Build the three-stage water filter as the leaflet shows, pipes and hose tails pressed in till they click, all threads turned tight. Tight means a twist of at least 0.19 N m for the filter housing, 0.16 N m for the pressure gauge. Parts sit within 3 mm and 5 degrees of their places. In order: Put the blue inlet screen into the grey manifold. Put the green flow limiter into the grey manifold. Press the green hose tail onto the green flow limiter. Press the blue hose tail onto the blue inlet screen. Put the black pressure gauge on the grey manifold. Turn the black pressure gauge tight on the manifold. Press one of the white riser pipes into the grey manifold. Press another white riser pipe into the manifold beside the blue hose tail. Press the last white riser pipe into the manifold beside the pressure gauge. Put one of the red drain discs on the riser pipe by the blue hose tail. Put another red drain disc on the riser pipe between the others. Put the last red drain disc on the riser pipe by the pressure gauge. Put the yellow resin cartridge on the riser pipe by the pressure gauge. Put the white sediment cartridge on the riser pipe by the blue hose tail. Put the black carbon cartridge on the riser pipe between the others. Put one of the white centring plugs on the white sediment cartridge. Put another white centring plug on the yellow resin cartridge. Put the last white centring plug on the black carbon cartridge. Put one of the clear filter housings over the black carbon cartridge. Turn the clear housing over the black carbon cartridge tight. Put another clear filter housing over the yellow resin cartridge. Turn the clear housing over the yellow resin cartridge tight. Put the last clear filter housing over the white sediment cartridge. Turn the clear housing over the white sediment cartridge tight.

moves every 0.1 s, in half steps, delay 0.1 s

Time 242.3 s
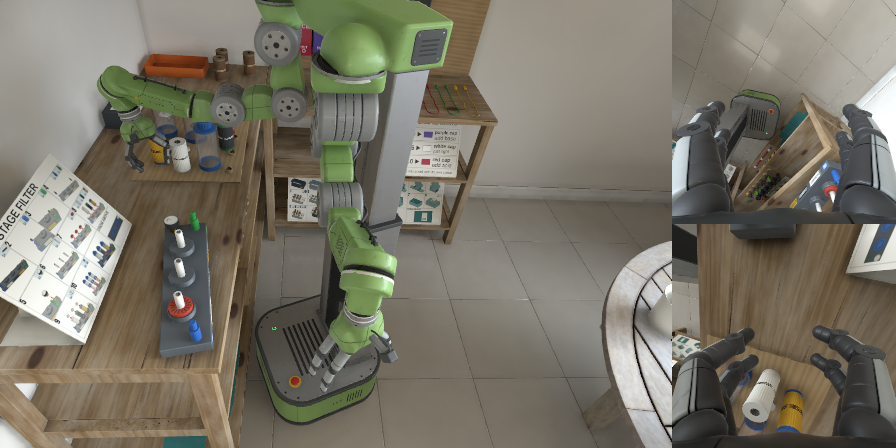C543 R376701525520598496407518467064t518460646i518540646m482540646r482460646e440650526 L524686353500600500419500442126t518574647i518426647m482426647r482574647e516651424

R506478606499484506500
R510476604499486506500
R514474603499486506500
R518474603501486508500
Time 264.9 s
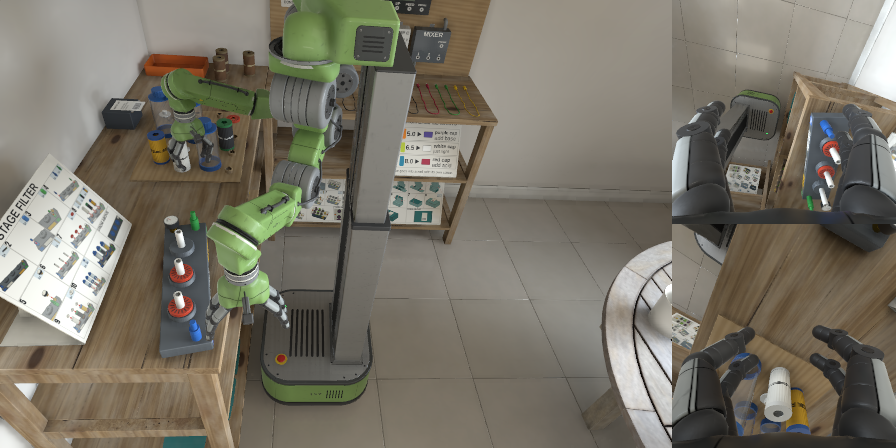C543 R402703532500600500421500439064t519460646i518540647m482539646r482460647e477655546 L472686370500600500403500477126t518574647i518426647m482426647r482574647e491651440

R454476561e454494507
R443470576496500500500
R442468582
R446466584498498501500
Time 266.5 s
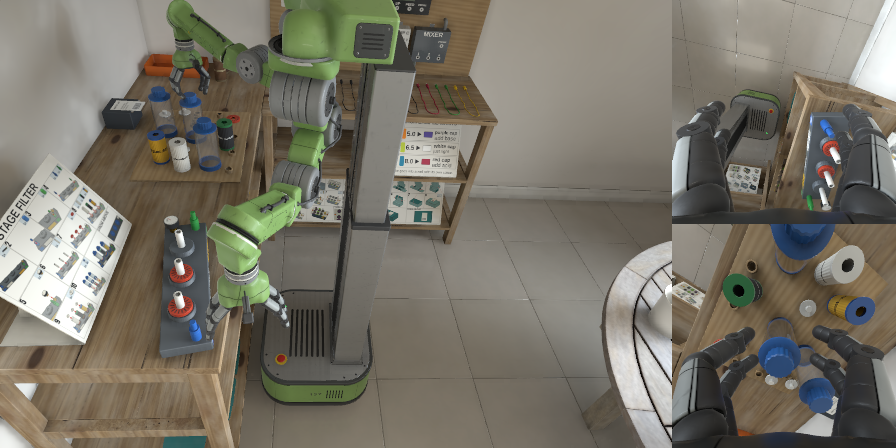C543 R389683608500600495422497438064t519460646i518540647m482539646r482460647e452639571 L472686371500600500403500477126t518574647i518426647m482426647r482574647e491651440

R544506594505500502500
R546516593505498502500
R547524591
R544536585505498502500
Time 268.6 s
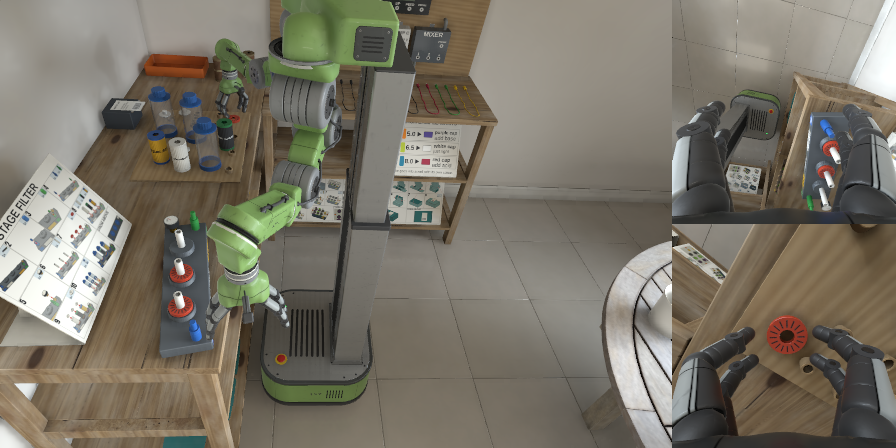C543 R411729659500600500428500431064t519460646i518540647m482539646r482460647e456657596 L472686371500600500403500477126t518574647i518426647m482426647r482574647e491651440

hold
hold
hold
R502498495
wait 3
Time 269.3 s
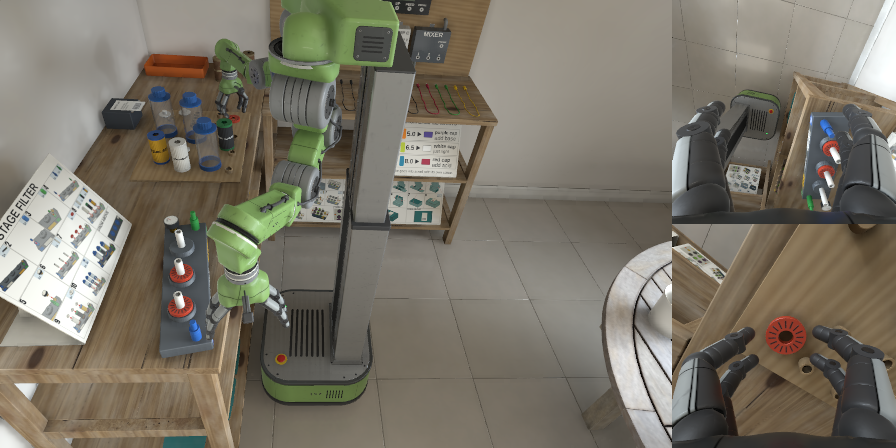C543 R411729658500600500428500431064t519460646i518540647m482539646r482460647e456657596 L472686371500600500403500477126t518574647i518426647m482426647r482574647e491651440

R500508496
R499520494
R499526494500502500500
R500526496i500499500m500499500r500501500
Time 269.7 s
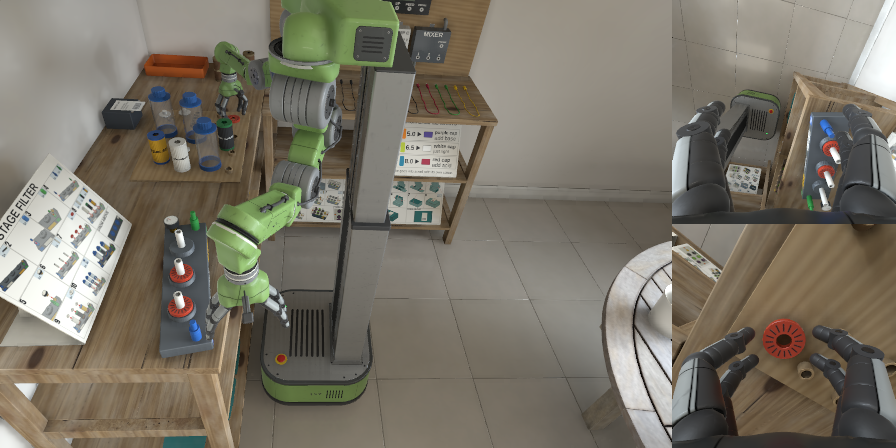C543 R410733657500600500427500431064t519460646i518540647m482539646r482460647e455657596 L472686371500600500403500477126t518574647i518426647m482426647r482574647e491651440

R501520497500500500500t500505500i500493499m500493500r500507499
R502514499t500502500i500498500m500499500r500502500
Rt500506499i500492499m500492499r500508499
R504504498t500499500i500502500m500502500r500498500
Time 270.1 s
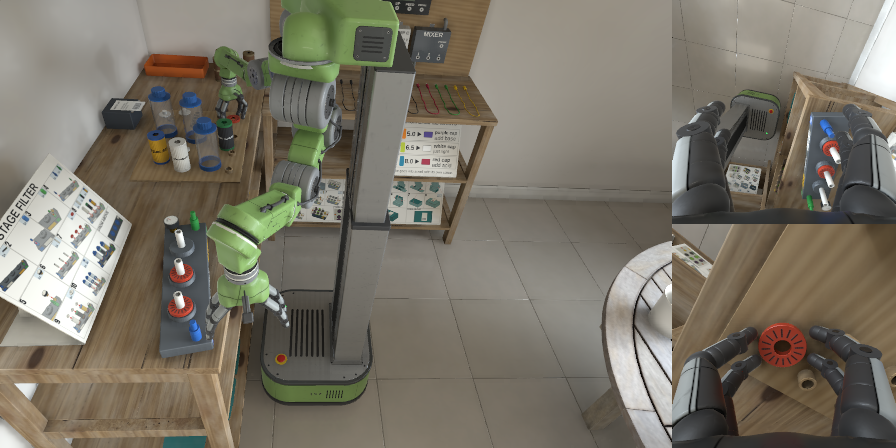C543 R410736657500600500428500431056t519464646i518536646m482536646r482464646e455657597 L472686371500600500403500477126t518574647i518426647m482426647r482574647e491651440

hold
Rt500502501i500498501m500498501r500502501
Rt500509501i500496501m500496501r500504501
Rt500510500
Rt500506500i500495500m500495500r500505500
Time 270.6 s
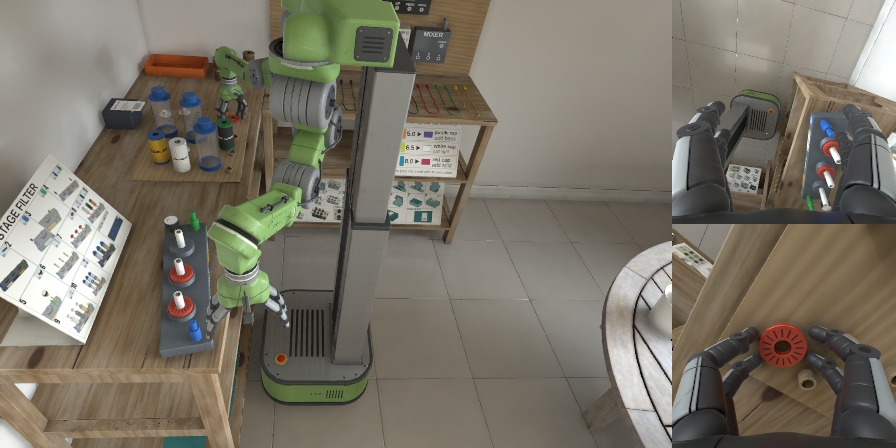C543 R410736657500600500427500431052t519467647i518535647m482534647r482465647e455657597 L472686371500600500403500477126t518574647i518426647m482426647r482574647e491651440

Rt500503500i500494500m500495500r500505500
Rm500494500r500505500
Ri500494500r500505500
Rt500502499i500498499m500498499r500502499
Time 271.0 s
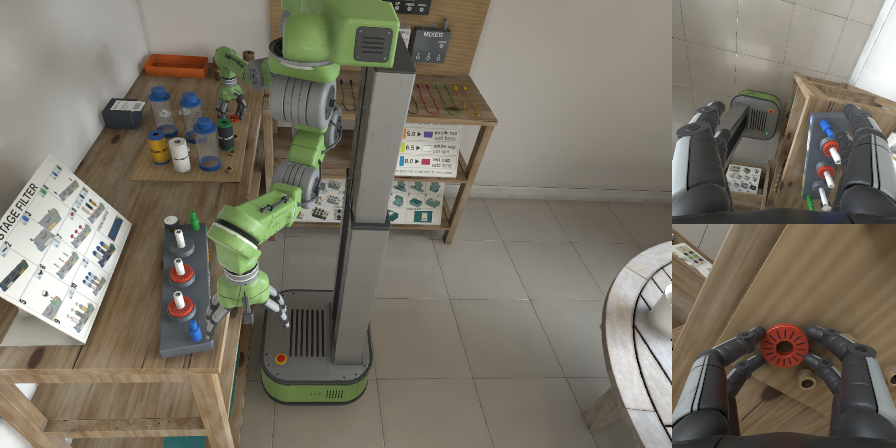C543 R410736657500600500427500431041t519473647i518530647m482530647r482470647e455657597 L472686371500600500403500477126t518574647i518426647m482426647r482574647e491651440

Rt500508498i500492498m500490498r500508498
R504504498t500513496i500485496m500482495r500516496
Rt500515495i500481494m500478493r500519494
Rr500518495
Ri500482495m500480495r500517496
Rm500480495
Rr500517495
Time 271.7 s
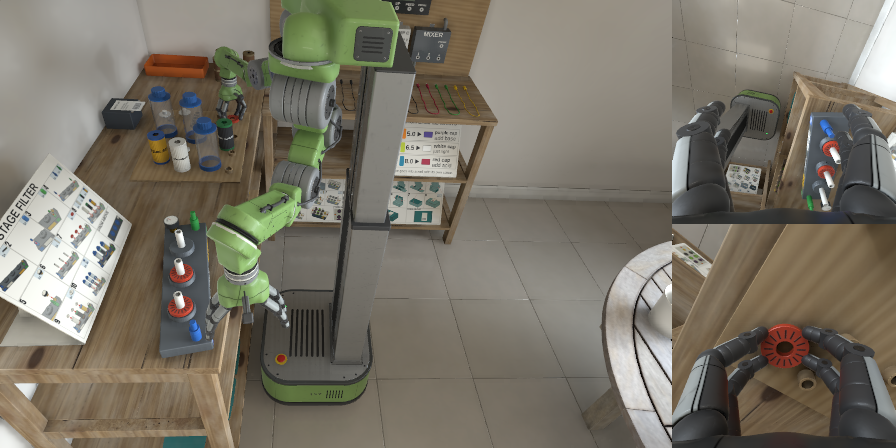C543 R410736657500600500428500431036t519476646i518528646m482529646r482473646e455657597 L472686371500600500403500477126t518574647i518426647m482426647r482574647e491651440

R504500498
R504488498
R503472496
R499444494
R498422488500502500500
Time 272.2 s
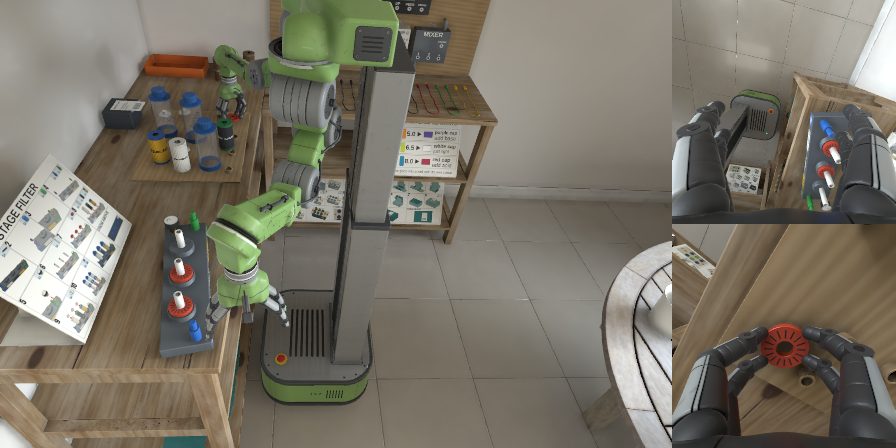C543 R410733657500600500427500431036t519476646i518528646m482529646r482473646e455657596 L472686371500600500403500477126t518574647i518426647m482426647r482574647e491651440

R493408479500504500500t499512496i500483495r500516495
R490402469499506498500
R484402458499506498500
R477408449497506499500
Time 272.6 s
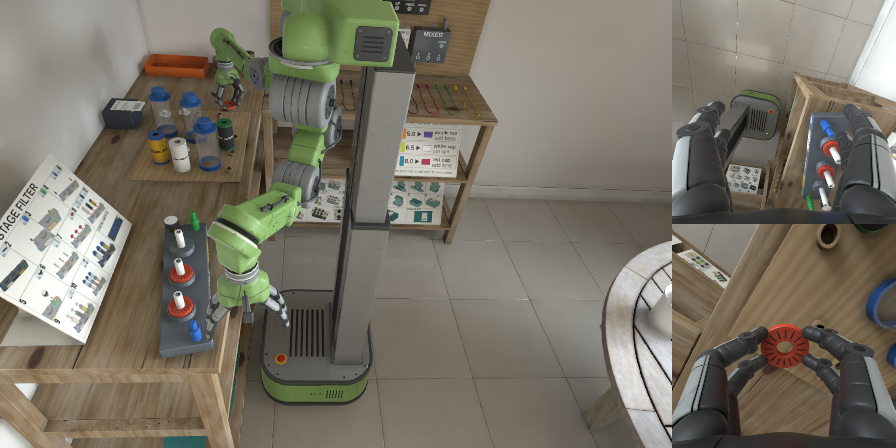C543 R408712652500600501425501434036t519476646i518528646m482529646r482473646e456653590 L472686371500600500403500477126t518574647i518426647m482426647r482574647e491651440

R475414441497508499500
R473420433497508499500
R471430425496508497500t500513496i500482495m500479494r500517495e490472469
R468438420496508497500
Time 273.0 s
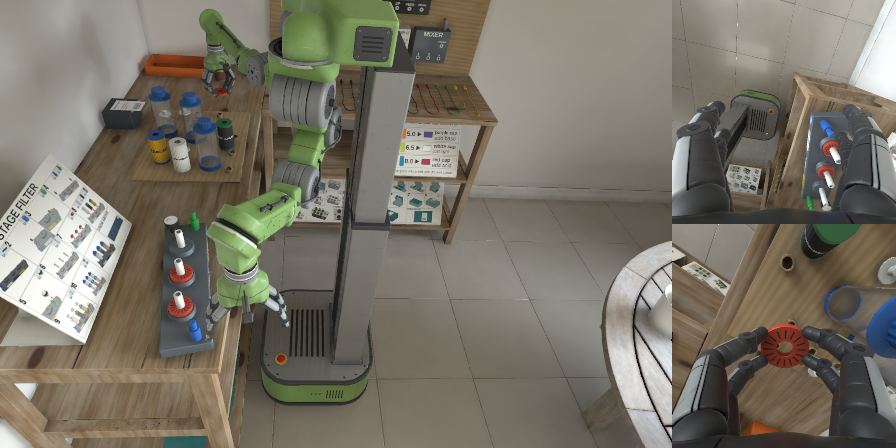C543 R403696641500600501422500437036t519476646i518528646m482529646r482473646e455648585 L472686371500600500403500477126t518574647i518426647m482426647r482574647e491651440

R464448413496506497500
R464458408496506497500
R465470405
R464480401496502497500
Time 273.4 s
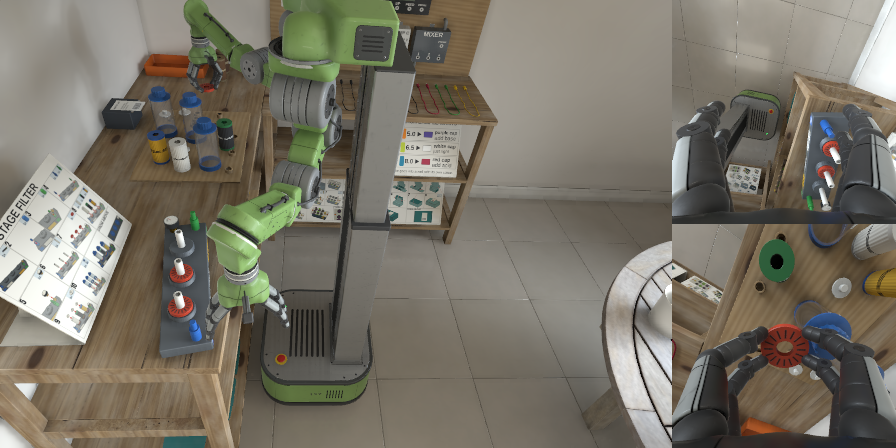C543 R394684620501600500419501442036t519476646i518528646m482529646r482473646e453641575 L472686371500600500403500477126t518574647i518426647m482426647r482574647e491651440

R467492397i500483495m500480494r500516495
R470500398498500496500
R474506398
R478510396496500497500
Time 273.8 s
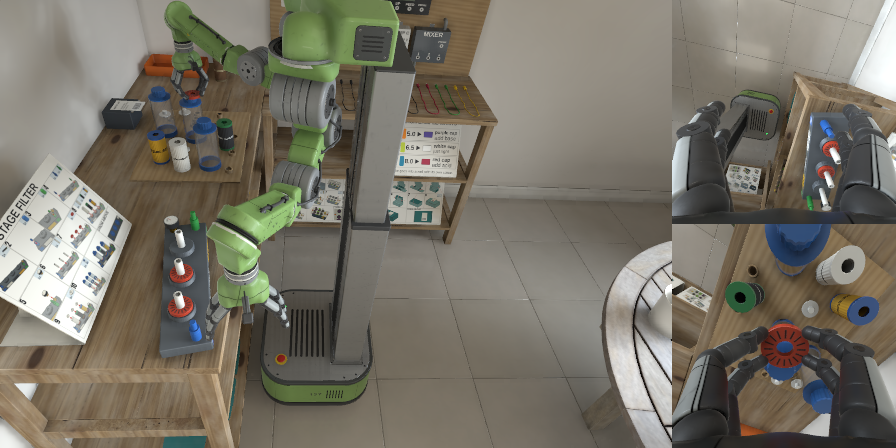C543 R388683600503600499418502442036t519476646i518528646m482529646r482473646e453639567 L472686371500600500403500477126t518574647i518426647m482426647r482574647e491651440

R482514396496498497500
R487516396497496499500e502512462
R492516397498496501500e508520464
R498518396498496501500e510524465
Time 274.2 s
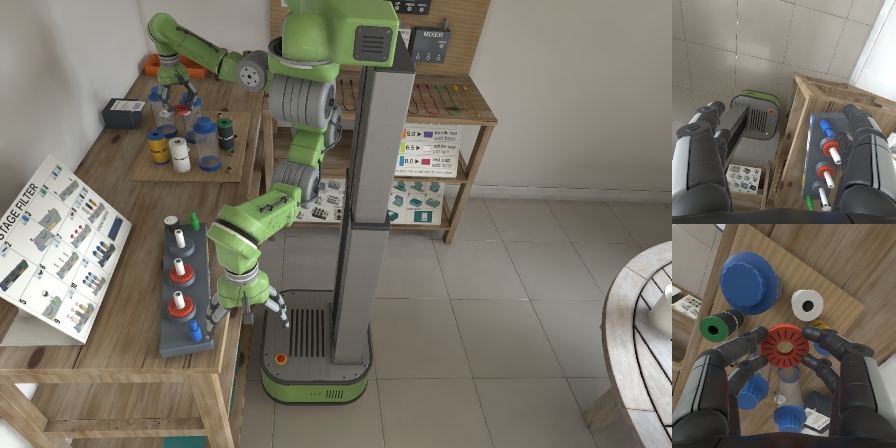C543 R384686578504600499419503441036t519476646i518528646m482529646r482473646e454640559 L472686371500600500403500477126t518574647i518426647m482426647r482574647e491651440

R503516396e513520466
R508514398498496501500e514516467
R513512398499496503500e516520466
R514512397499496503500e517520468
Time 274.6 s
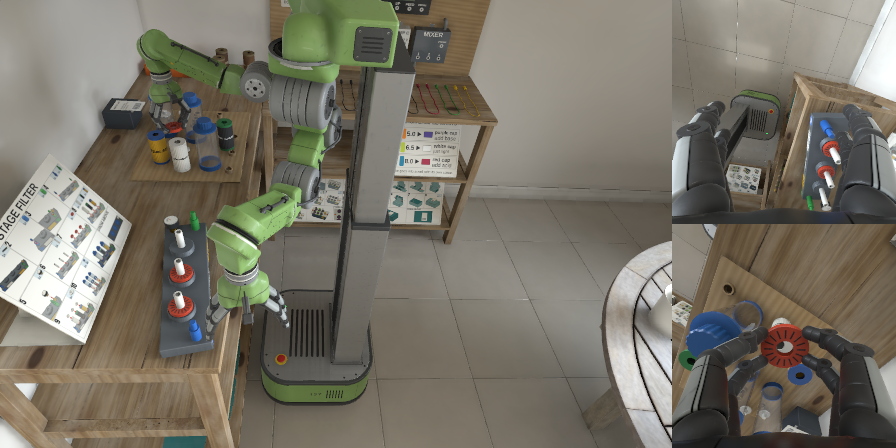C543 R384689555504600499421502439036t519476646i518528646m482529646r482473646e457645551 L472686371500600500403500477126t518574647i518426647m482426647r482574647e491651440

R518512399499496503500
R523512399499496503500
R525512400498496501500
R525512400498496501500
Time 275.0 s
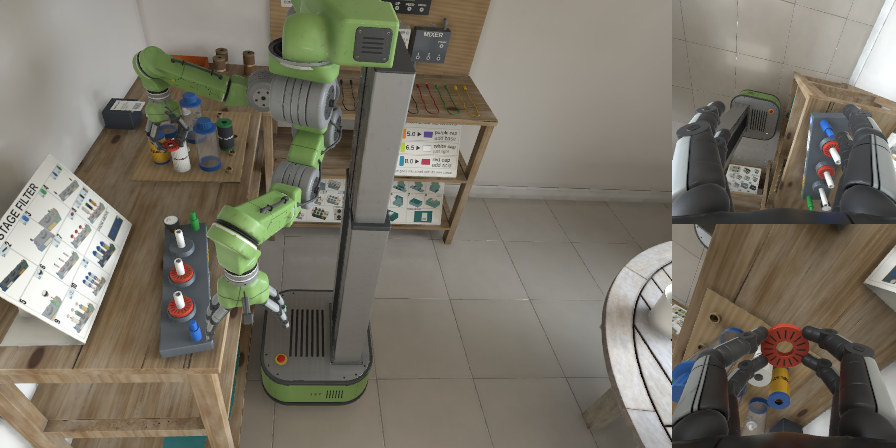C543 R388692532501600500423501437036t519476646i518528646m482529646r482473646e461648544 L472686371500600500403500477126t518574647i518426647m482426647r482574647e491651440

R528512401499494503500
R528512401499494503500
R529514402500494500500e502510470
R531514401500494500500
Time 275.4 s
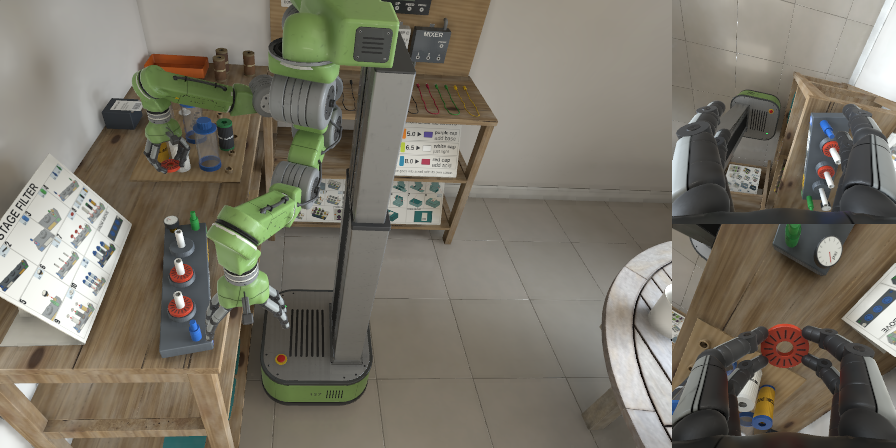C543 R393695509500600500425500434036t519476646i518528646m482529646r482473646e464648538 L472686371500600500403500477126t518574647i518426647m482426647r482574647e491651440

R531514401498494501500
R532516403498494501500
R532518403498494501500
R533518405497492499500
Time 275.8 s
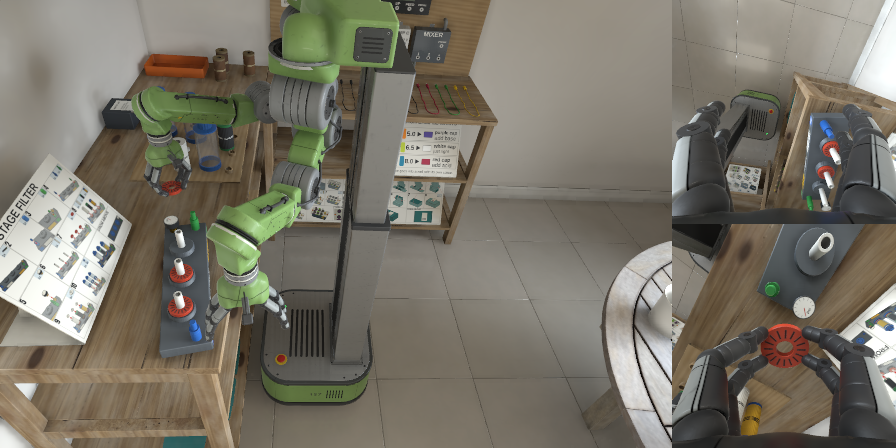C543 R401699485500600501429501430036t519476646i518528646m482529646r482473646e463649528 L472686371500600500403500477126t518574647i518426647m482426647r482574647e491651440

R532518412497492499500
R530520420497494499500
R524520435498496501500
R517518452498496501500
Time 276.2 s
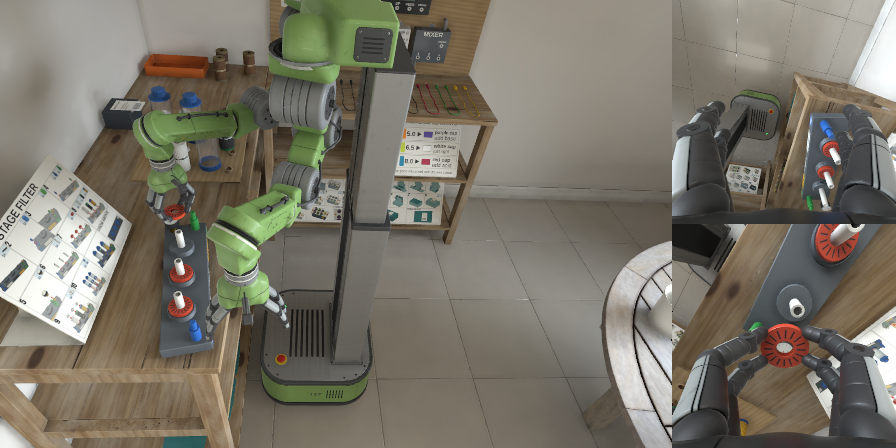C543 R407703468500600501432501427036t519476646i518528646m482529646r482473646e462649521 L472686371500600500403500477126t518574647i518426647m482426647r482574647e491651440

R512514471
R507510487
R504508498
R503506501
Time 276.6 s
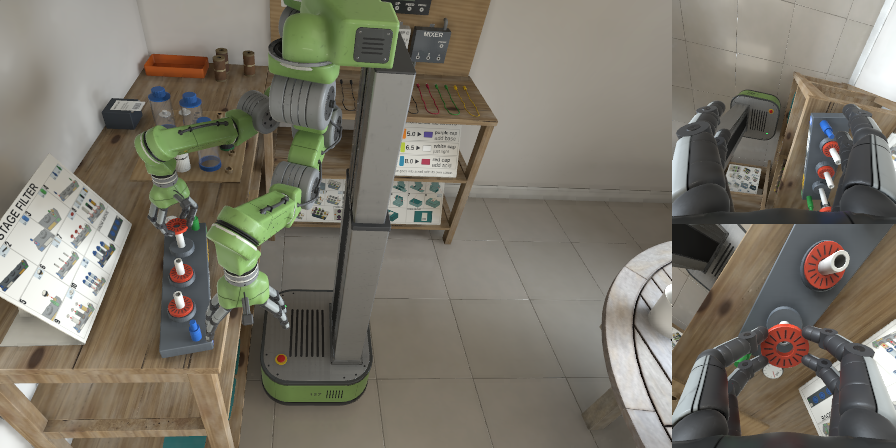C543 R410707460500600501433501426036t519476646i518528646m482529646r482473646e461650516 L472686371500600500403500477126t518574647i518426647m482426647r482574647e491651440

R501504502498498501500
R501504502
hold
R501502502
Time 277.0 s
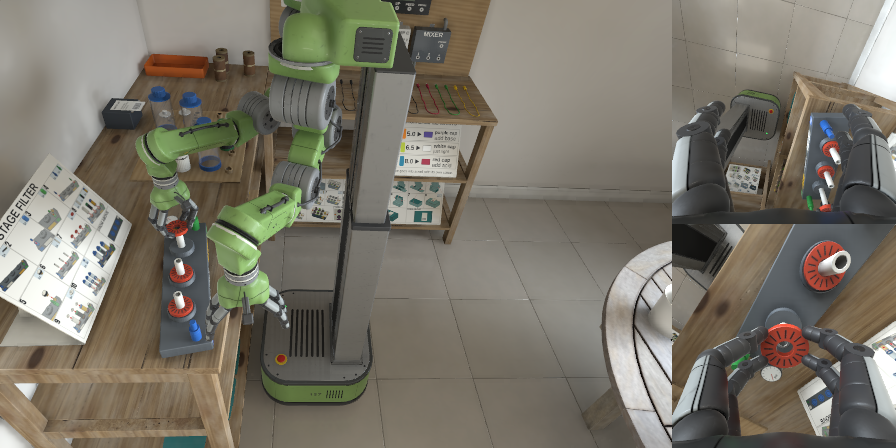C543 R409708459500600500434500425036t519476646i518528646m482529646r482473646e461650517 L472686371500600500403500477126t518574647i518426647m482426647r482574647e491651440

hold
R502500504
hold
hold
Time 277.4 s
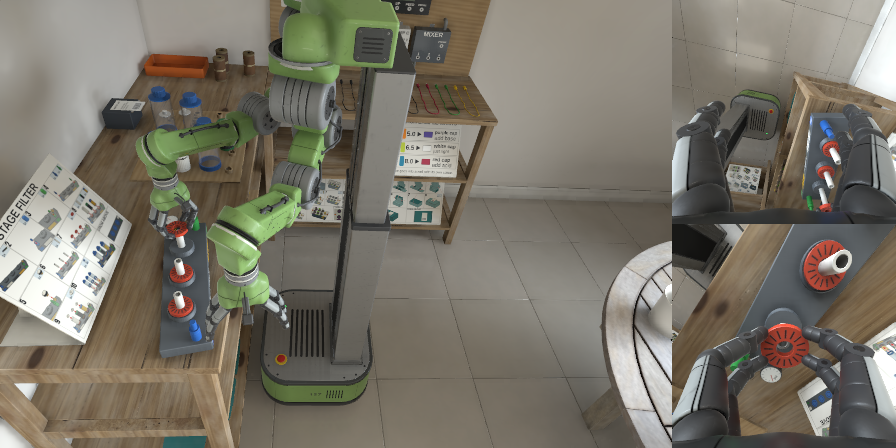C543 R409709459500600500434500425036t519476646i518528646m482529646r482473646e461651517 L472686371500600500403500477126t518574647i518426647m482426647r482574647e491651440

hold
R503500501
hold
R504504503
R505506504
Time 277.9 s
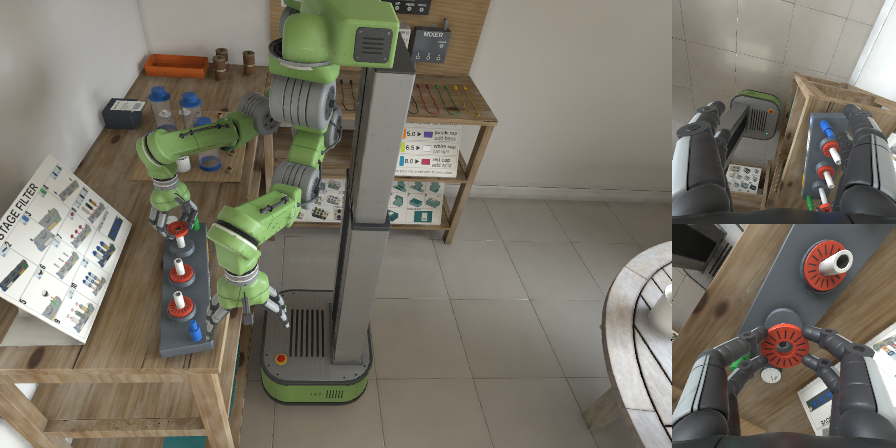C543 R410710459500600500434500425036t519476646i518528646m482529646r482473646e462651517 L472686371500600500403500477126t518574647i518426647m482426647r482574647e491651440

R503506505
R502506504
R501508502
R501508502
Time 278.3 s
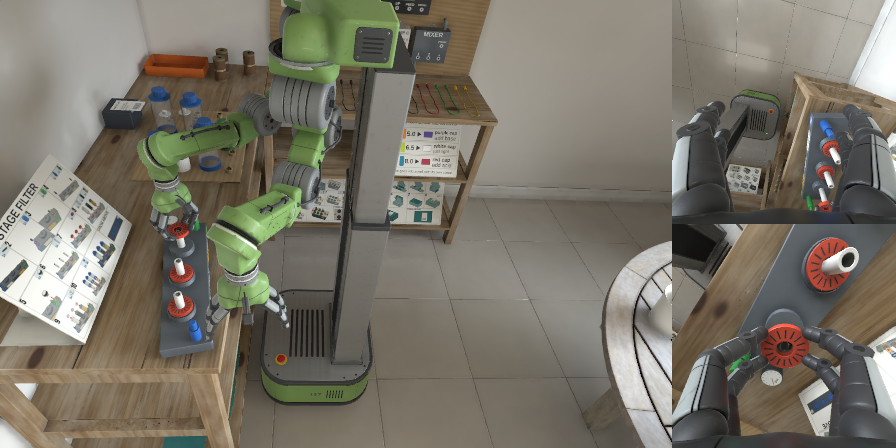C543 R410711460500600500434500425036t519476646i518528646m482529646r482473646e462651517 L472686371500600500403500477126t518574647i518426647m482426647r482574647e491651440

R504508503
R504508503i501483496m501479494r501517496
R502508504
hold
Ri501482495m501479494r501517496
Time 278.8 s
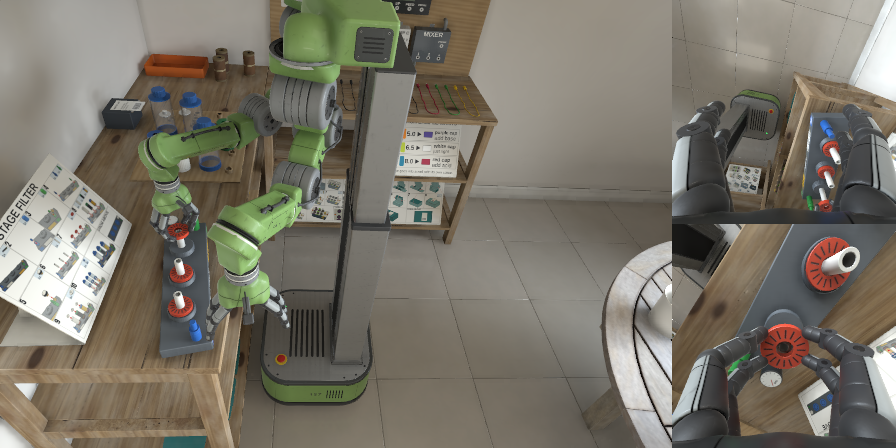C543 R410712460499600500434500425036t519476646i518528646m482528646r482472645e462652517 L472686371500600500403500477126t518574647i518426647m482426647r482574647e491651440

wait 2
R502500504
R502494504t499513496i501483495m501480494r501517496
R502492504
R503488501
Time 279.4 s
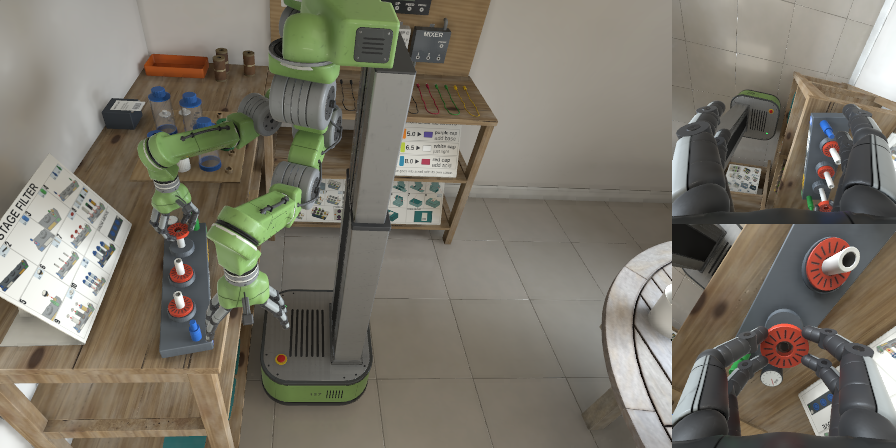C543 R410711460500600500434500425036t519476646i518528646m482528646r482472646e462652517 L472686371500600500403500477126t518574647i518426647m482426647r482574647e491651440

Ri501484495m501480494r501516495
R504494503i501484496m501480495r501516496
Ri501484496m501481495r501516496
hold
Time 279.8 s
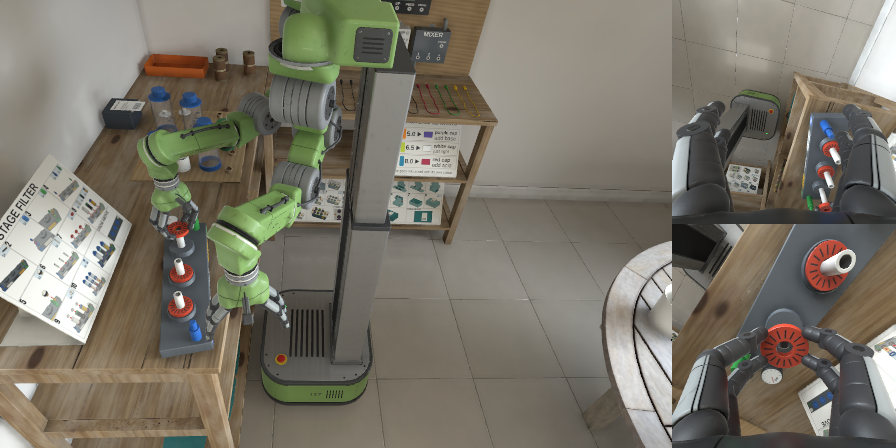C543 R410710460500600500434500425036t519476646i518528646m482529646r482472646e462651517 L472686371500600500403500477126t518574647i518426647m482426647r482574647e491651440

hold
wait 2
R501500506t500512496i501485496m501481494r501515496
Ri501485496m501481494r501515496
Ri501485496m501481494r501515496
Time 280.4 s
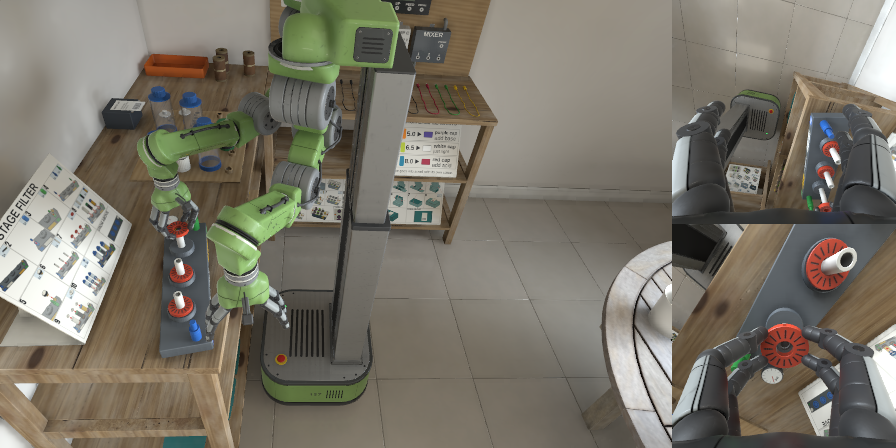C543 R410710460500600500434500425036t519475646i518528646m482529646r482472646e462651517 L472686371500600500403500477126t518574647i518426647m482426647r482574647e491651440

Rt499513496i501484496m501480494r501516496
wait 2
R503500501
R503502501i501484496m501481495r501516496
R503504501
R501504502
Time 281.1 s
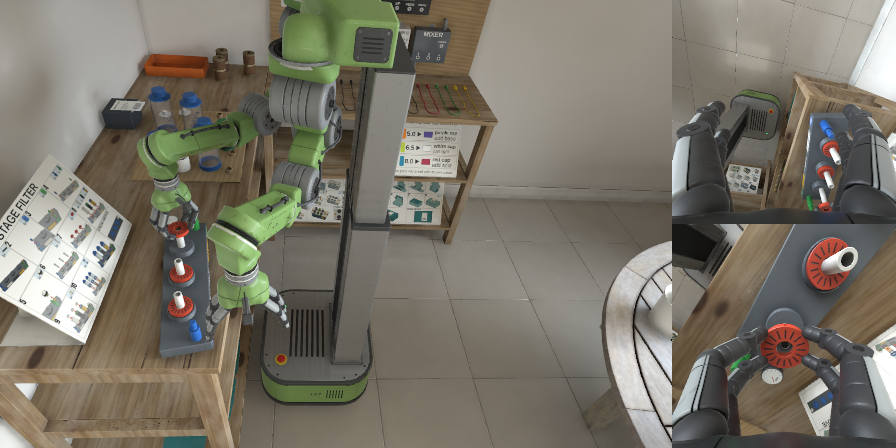C543 R410711460500600500434500425036t519475646i518528646m482529646r482472646e462651517 L472686371500600500403500477126t518574647i518426647m482426647r482574647e491651440

R501506502
R502508504t500512496i501484496m501481495r501515496
R502508504
hold
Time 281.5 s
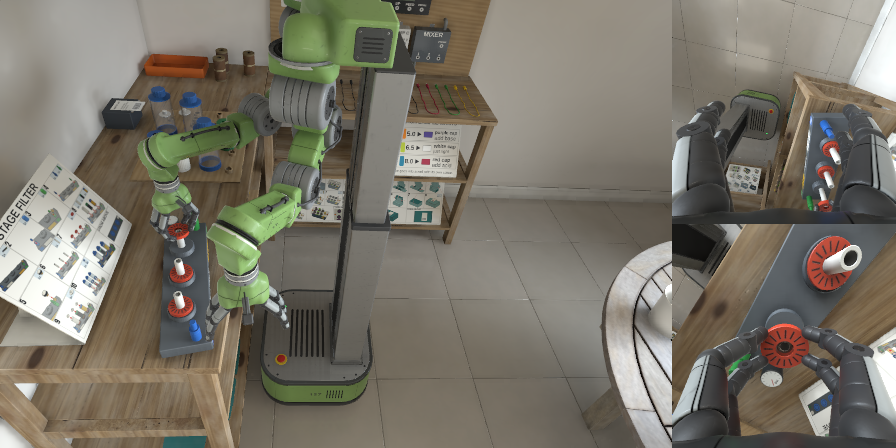C543 R410712460500600500434500425036t519476646i518528646m482529646r482472646e462652517 L472686371500600500403500477126t518574647i518426647m482426647r482574647e491651440

R501502502i501484496m501480494r501515496
R503500501
hold
hold
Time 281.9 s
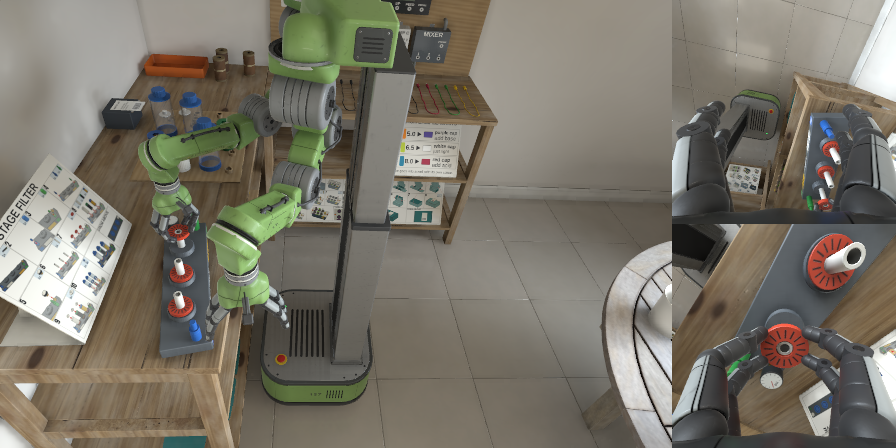C543 R410713460500600500434500425036t519476646i518528646m482529646r482472646e462652517 L472686371500600500403500477126t518574647i518426647m482426647r482574647e491651440

R502506504
R502514504
R501522502
R503526501
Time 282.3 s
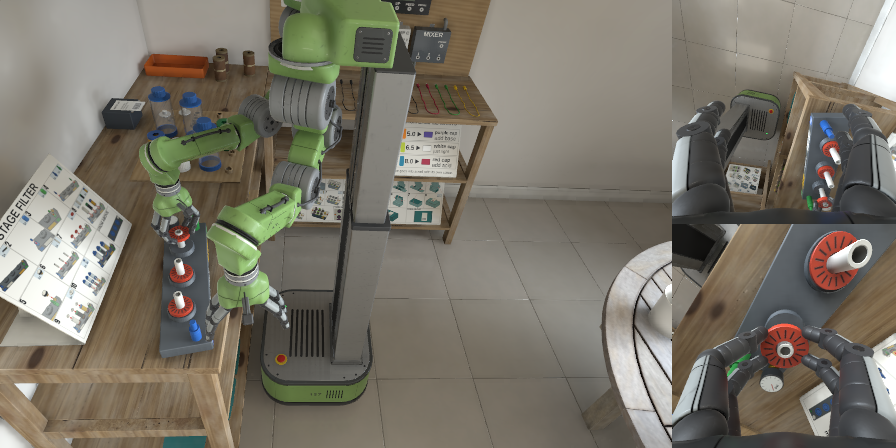C543 R410715460500600500434500425036t519476646i518528646m482529646r482472646e462653517 L472686371500600500403500477126t518574647i518426647m482426647r482574647e491651440

R503532501
R501532502
R502526504
R504518503
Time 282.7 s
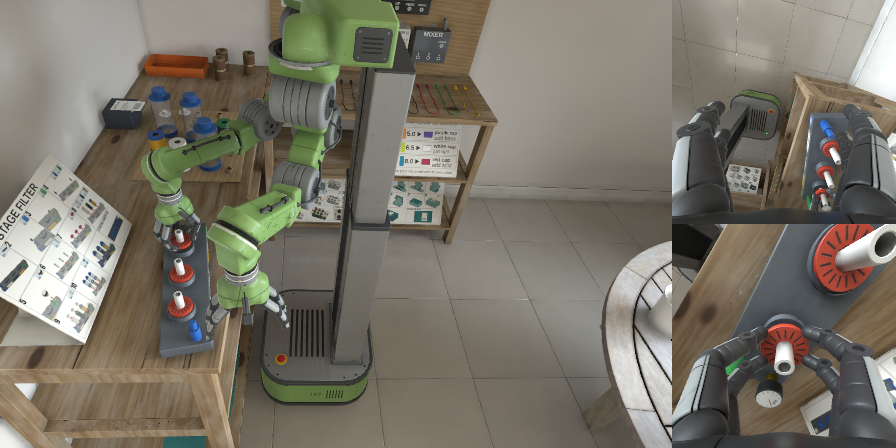C543 R410722460500600500434500425036t519476646i518528646m482529646r482472646e462655517 L472686371500600500403500477126t518574647i518426647m482426647r482574647e491651440

R503510501
R503506501
R502504504
Ri501484495m501481494r501515496
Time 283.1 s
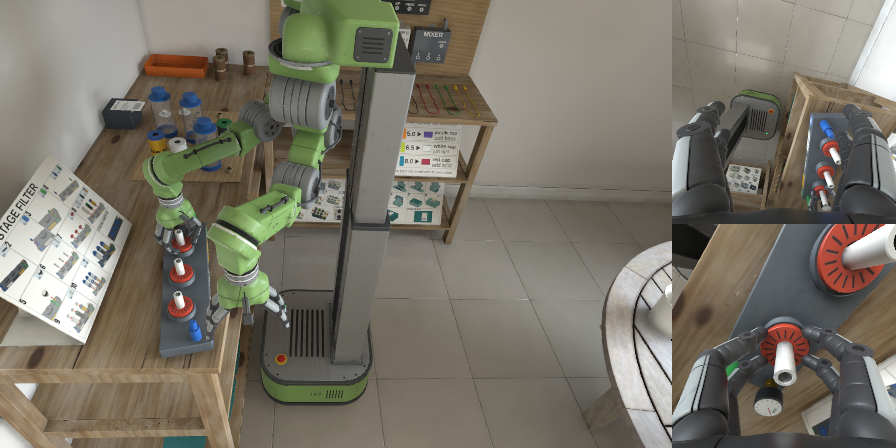C543 R410725460500600500434500425036t519476646i518528646m482529646r482472646e462656517 L472686371500600500403500477126t518574647i518426647m482426647r482574647e491651440

Ri501484496m501480494r501515496
hold
Rt499510497i501488497m501485496r501512497
Rt500503499i500496499m500495499r500504499
Rt500499500i500501500m500501500r500499500
Rt500499500i500501500m500501500r500499500
Rt500498500i500502500m500502500r500498500
Rt500498500i500502500m500502500r500498500
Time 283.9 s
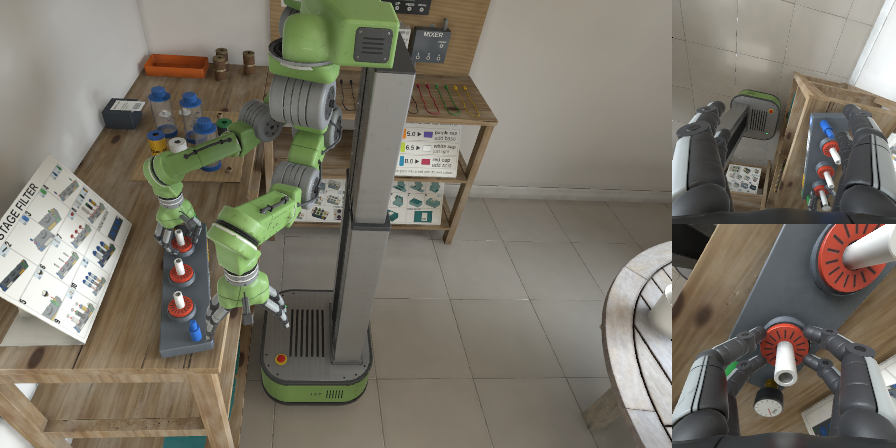C543 R410725460500600500434500425040t519473646i518529646m482530646r482470646e462657517 L472686371500600500403500477126t518574647i518426647m482426647r482574647e491651440

Rt500493500i500505500m500505500r500495500
Ri500504500m500505500
Rm500503500r500498500
R503498501m500500501
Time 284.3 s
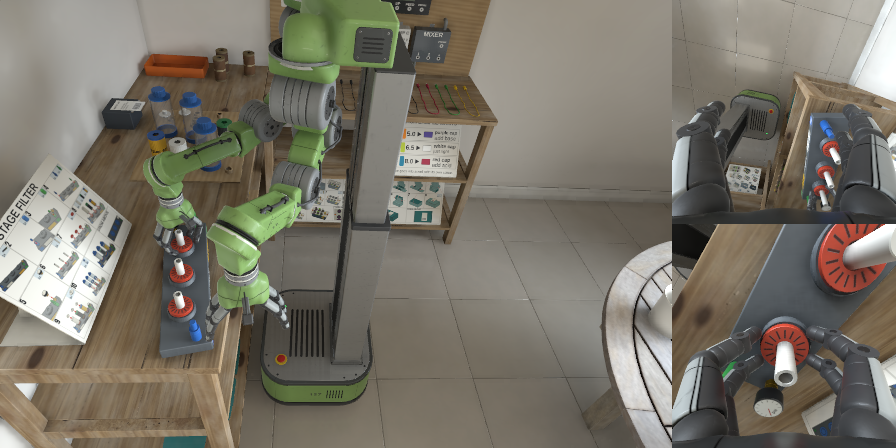C543 R410725460500600500434500425051t519467646i518534646m482535646r482466646e462657517 L472686371500600500403500477126t518574647i518426647m482426647r482574647e491651440

hold
Rm500499500
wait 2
R501486502
R501472502
R501456502
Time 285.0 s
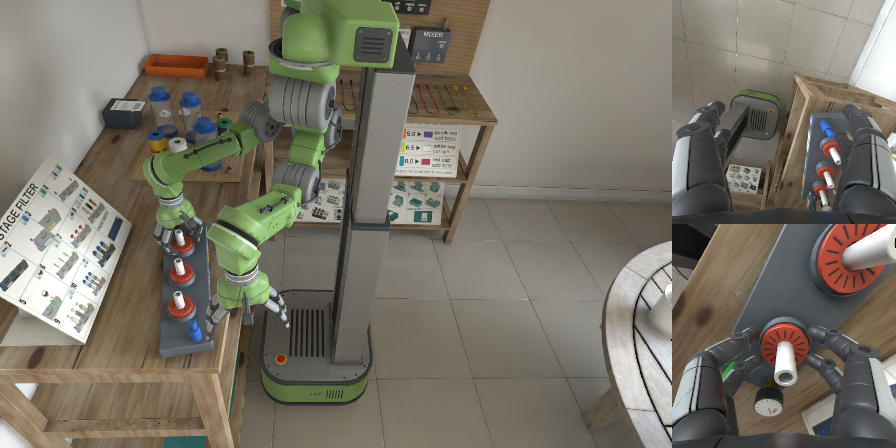C543 R410724460500600500434500425052t519466646i518534646m482534646r482466646e462656517 L472686371500600500403500477126t518574647i518426647m482426647r482574647e491651440

R502444504t500497500i500503500m500503500r500497500
R502440504t500493500i500507500m500507500r500493500
R499446507
R490458528501500497500
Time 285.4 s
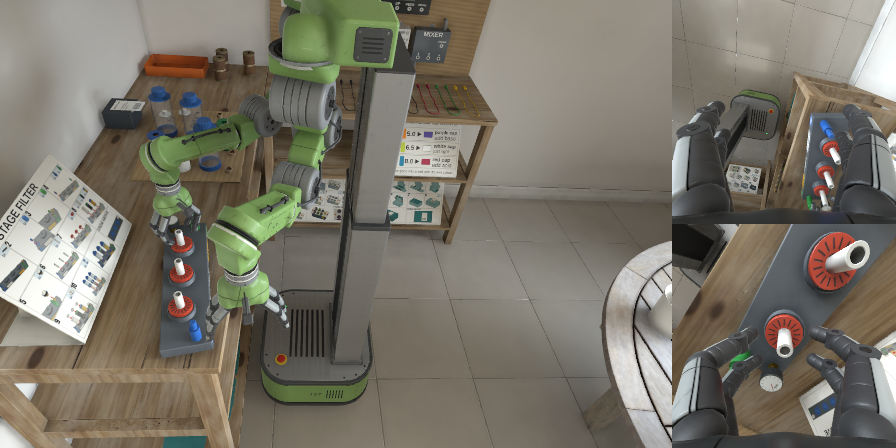C543 R410713460499600500434499425057t519463646i518536646m482537646r482464646e462652518 L472686371500600500403500477126t518574647i518426647m482426647r482574647e491651440

R478472553
R470482575501498497500
R463488591
R459492597502498499500e492510536
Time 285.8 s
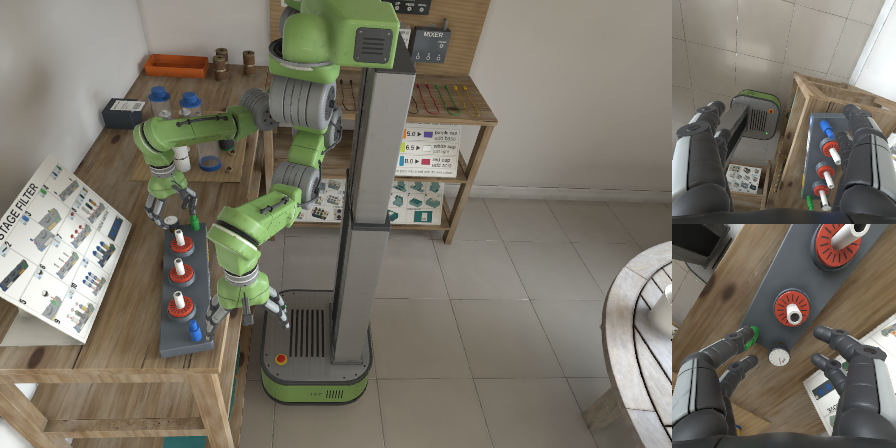C543 R405706470501600500434500425065t519459646i518541646m482541646r482460646e462650522 L472686371500600500403500477126t518574647i518426647m482426647r482574647e491651440

R461496596502498499500
R461498596
R461496596
R461496596501498502500
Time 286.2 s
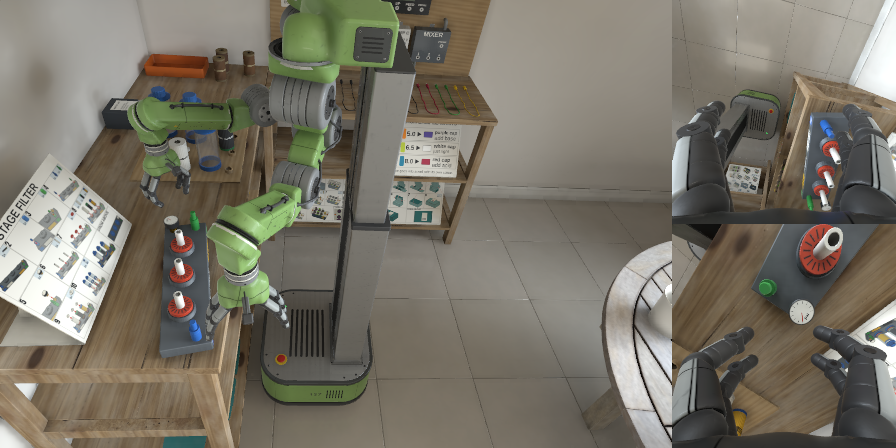C543 R394705494502600500435501424065t519459646i518541646m482541646r482460646e460652532 L472686371500600500403500477126t518574647i518426647m482426647r482574647e491651440

R460496599
R463498600
R462498598500498500500
R461498596
